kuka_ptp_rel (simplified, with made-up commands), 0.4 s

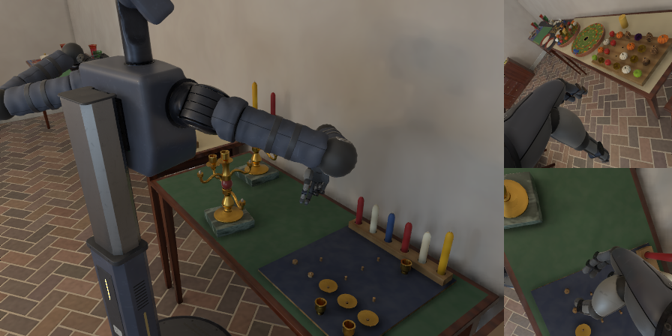R joints 53 62 -73 101 81 -79 19, 397 -299 193, -67 -8 -74, 69 33 -65, 45, tips 15 17 124, 24 77 125, 7 77 125, -10 40 66, -21 40 59. L joints 104 141 -83 133 68 -81 42, 200 579 423, 0 0 -100, -62 -78 0, 96, tips 15 12 123, 21 -106 124, 4 -106 125, -13 -107 122, -28 -104 102. Torso joints 812. Camera -570 -929 889, 67 59 -45, 65 -76 -3

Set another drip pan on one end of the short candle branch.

R: PTP_REL {A1 -7.53, A2 7.61, A3 -2.58, A4 -2.24, A5 -6.40, A6 10.02, A7 -14.19}
R: GRIP(45.0)
L: PTP_REL {A1 -0.01, A2 -0.05, A3 -0.03, A4 -0.02, A5 -0.02, A6 0.00, A7 0.03}
